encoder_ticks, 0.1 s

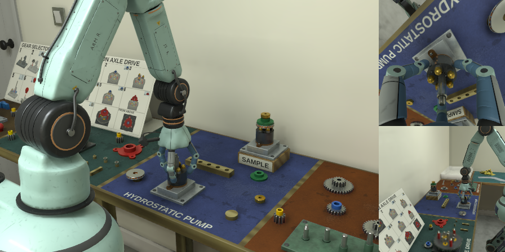R joints 5 22 133 1 17 -32, 333 -35 66, 1 -1 -100, 90 43 1, 58, tips 0 -37 146, 31 18 146, -33 19 147. Torso joints 283. Base. Camera -508 -736 657, 73 57 -38, 60 -80 -3
2110,2299,3566,2064,2236,1682,58,0,-37,146,31,18,146,-33,19,147,283,0,0,2048

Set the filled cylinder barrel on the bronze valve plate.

2110,2299,3566,2065,2236,1681,68,0,-42,146,36,21,146,-37,21,146,283,0,0,2048
